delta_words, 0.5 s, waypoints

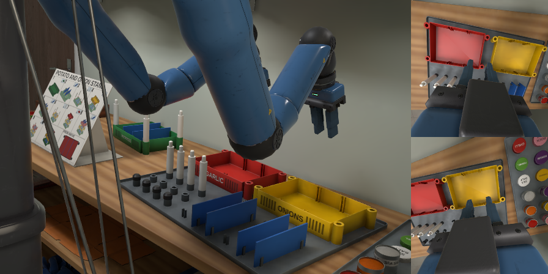R 314 270 1089, 26 94 21, 63 0 -78, 30. L 164 269 1278, 27 94 20, 62 -1 -78, 30. Base. Camera 527, 2 27 96, 100 -6 0

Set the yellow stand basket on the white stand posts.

R left 1 away 1 tipaway 0 L left 1 down 1 away 1 tipaway 0 B505429501
